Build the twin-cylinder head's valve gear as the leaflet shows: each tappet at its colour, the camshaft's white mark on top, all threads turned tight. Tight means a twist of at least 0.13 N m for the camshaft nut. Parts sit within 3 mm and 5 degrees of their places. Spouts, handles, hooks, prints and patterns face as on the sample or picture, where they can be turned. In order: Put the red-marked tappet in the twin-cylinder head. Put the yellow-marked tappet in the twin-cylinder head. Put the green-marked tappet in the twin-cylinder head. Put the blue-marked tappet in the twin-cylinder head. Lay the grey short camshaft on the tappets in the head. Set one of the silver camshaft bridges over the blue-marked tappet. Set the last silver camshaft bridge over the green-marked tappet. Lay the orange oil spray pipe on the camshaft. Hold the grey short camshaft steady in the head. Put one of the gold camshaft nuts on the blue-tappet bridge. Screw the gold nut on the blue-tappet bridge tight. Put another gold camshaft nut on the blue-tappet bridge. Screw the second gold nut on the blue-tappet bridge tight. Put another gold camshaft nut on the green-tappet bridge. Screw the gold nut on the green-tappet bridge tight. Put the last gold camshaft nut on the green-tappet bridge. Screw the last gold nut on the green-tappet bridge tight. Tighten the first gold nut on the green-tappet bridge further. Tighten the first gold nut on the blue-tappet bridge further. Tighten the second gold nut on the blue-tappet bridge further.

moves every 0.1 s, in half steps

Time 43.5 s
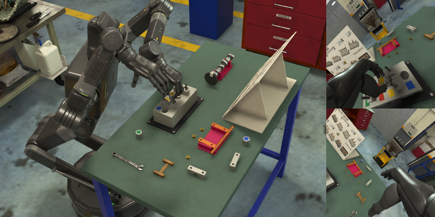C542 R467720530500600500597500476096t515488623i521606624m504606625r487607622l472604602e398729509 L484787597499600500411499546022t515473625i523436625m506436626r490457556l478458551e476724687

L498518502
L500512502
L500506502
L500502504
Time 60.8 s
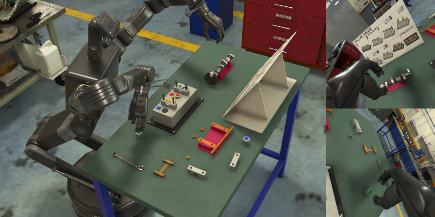C542 R447799563473596500498499400040t515519624i523575625m506574625r490540566l479540559e425723527 L536764669500600500411500546035t514478624i524429625m507428625r490460566l479461560e466744736

R487526507502508504500
R494514501
R498506500
R498504498
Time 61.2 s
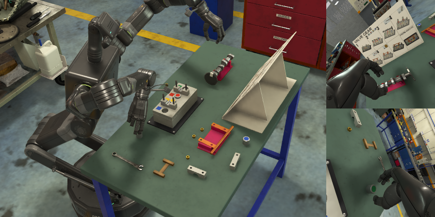C542 R446803564471596502494500400040t515519624i523575625m506574625r490540566l479540559e428724527 L536764669500600500411500546035t514478624i524429625m507428625r490460566l479461560e466744736

hold
hold
R498498500
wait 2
R498504498
R496510498
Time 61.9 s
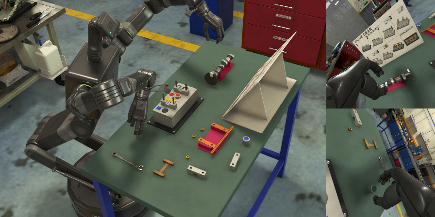C542 R446804564471596502494500400040t515519624i523575625m506574625r490540566l479540559e428724527 L536764669500600500411500546035t514478624i524429625m507428625r490460566l479461560e466744736

R496518498
R496522498
R498522498
R498516498
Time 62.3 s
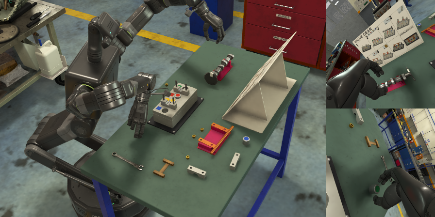C542 R446808564471596502494500400040t515519624i523575625m506574625r490540566l479540559e430726527 L536764669500600500411500546035t514478624i524429625m507428625r490460566l479461560e466744736

R498512498
R498508500
R498504500
hold
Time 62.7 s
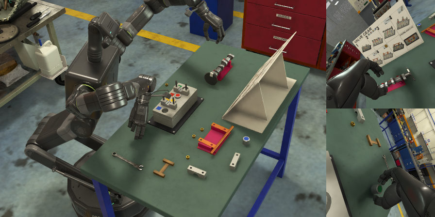C542 R446810564471596502494500400040t515519624i523575625m506574625r490540566l479540559e432727527 L536764669500600500411500546035t514478624i524429625m507428625r490460566l479461560e466744736

hold
hold
Rt500504500i500496500m500496500
hold
Rt500504500i500496500m500496500
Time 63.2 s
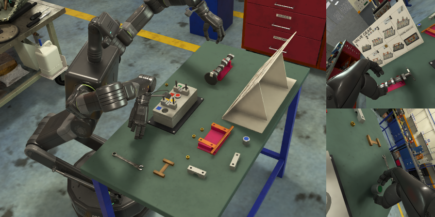C542 R446810564471596502494500400034t515522624i523572625m506571625r490540566l479540559e432727527 L536764669500600500411500546035t514478624i524429625m507428625r490460566l479461560e466744736

Rt500503500i500496500m500496500
Rt500503500i500496500m500496500
Ri500496500m500496500
Rt500503500i500496500m500496500
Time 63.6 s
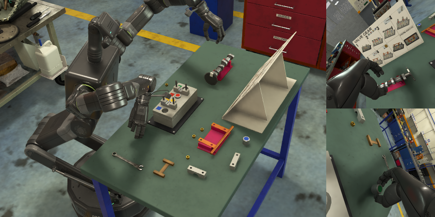C542 R446810564471596502494500400026t515525624i523567625m506566625r490540566l479540559e432727527 L536764669500600500411500546035t514478624i524429625m507428625r490460566l479461560e466744736

Rt500503500i500496500m500496500
Rt499500500i500496500m500496500
Ri501500500m500501500
Rt500507498i500499499m500499499r500500499
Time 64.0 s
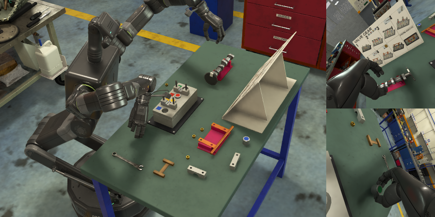C542 R446810564471596502494500400025t515525624i524565625m506565625r490540566l479540559e432727527 L536764669500600500411500546035t514478624i524429625m507428625r490460566l479461560e466744736

Rt502513497i499497499m500497498r500500497l500500497
Rt502515497i499494499m500494498
Rt501512497i499493498r500500497
Rt501512497i499492498m500493498r500500497l501500498
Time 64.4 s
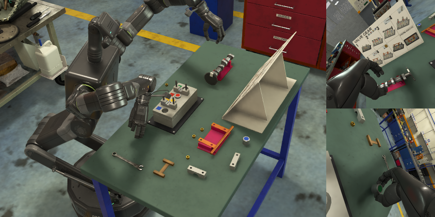C542 R446810564471596502494500400022t515528624i524565625m506564625r490540563l479540556e432727527 L536764669500600500411500546035t514478624i524429625m507428625r490460566l479461560e466744736

Rr500500497l501501498
Rr500500497l500501498
hold
Rr500501497l500500498
R498494500
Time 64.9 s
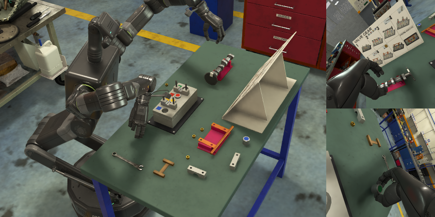C542 R446810564471596502494500400022t515528624i524565625m506564625r490540559l479541553e432727527 L536764669500600500411500546035t514478624i524429625m507428625r490460566l479461560e466744736

R498484500
R503466506500496500500r500501498l500501498
R515450517500488500500
R529436533500482500500e497466534
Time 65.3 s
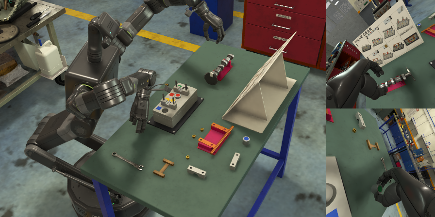C542 R448803566471596500500500400022t515528624i524565625m506564625r490541557l478541551e430725529 L536764669500600500411500546035t514478624i524429625m507428625r490460566l479461560e466744736

R540430546500476500500r499501499e493448556
R548426552500472498500e497450562
R547426554500470498500e503468552
R548426552500470500500e508480545
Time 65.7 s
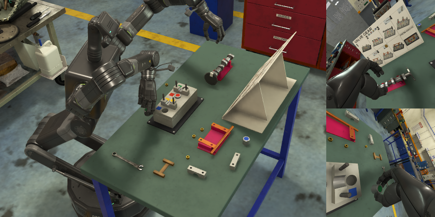C542 R458787578472596494520500402022t515528624i524565625m506564625r490542556l478542551e429715540 L536764669500600500411500546035t514478624i524429625m507428625r490460566l479461560e466744736

R548428550502470500500e508484543
R550432553502470498500
R551440557500468498500
R555456563500466500500
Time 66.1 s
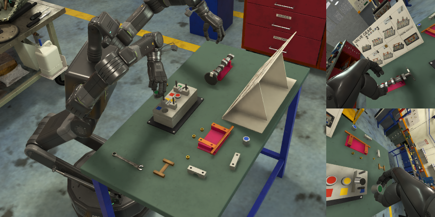C542 R469774590474596488542500409022t515528624i524565625m506564625r490542556l478542551e432713550 L536764669500600500411500546035t514478624i524429625m507428625r490460566l479461560e466744736

R559474565500464500500
R561488565500464498500
R561496565502462498500
R561498565502462498500e530514553
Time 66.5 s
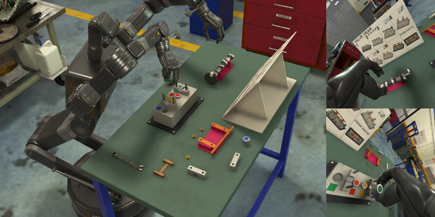C542 R483771604477596481565501424022t515528624i524565625m506564625r490542556l478542551e439715561 L536764669500600500411500546035t514478624i524429625m507428625r490460566l479461560e466744736

R561500565502464498500
R559504565500464498500e540534544
R559512565502462498500e547544538
R550532553502468498500e548552526
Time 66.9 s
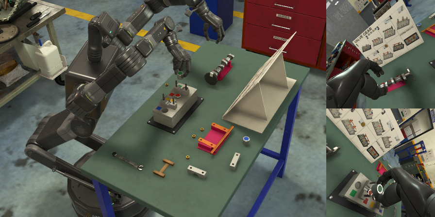C542 R496773618483596476583501444022t515528624i524565625m506564625r490542556l478542551e447721571 L536764669500600500411500546035t514478624i524429625m507428625r490460566l479461560e466744736

R533554533502480498500e541550514
R515562515502490498500
R502556504
R496542500e522532498
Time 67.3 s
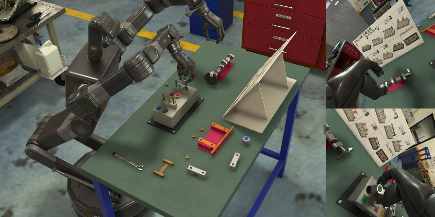C542 R499786621485596476587501450022t515528624i524565625m506564625r490542556l478542551e453729573 L536764669500600500411500546035t514478624i524429625m507428625r490460566l479461560e466744736

R496528498e522534496
R498518498500500500500e516526497
R498512498
R498506498
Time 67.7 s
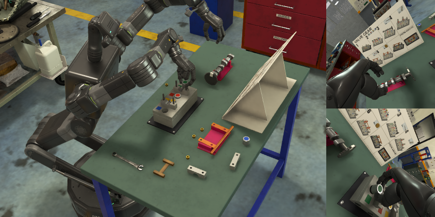C542 R499790621485596476587501450022t515528624i524565625m506564625r490542556l478542551e456734571 L536764669500600500411500546035t514478624i524429625m507428625r490460566l479461560e466744736

R496504500
hold
R498500498
R498498498
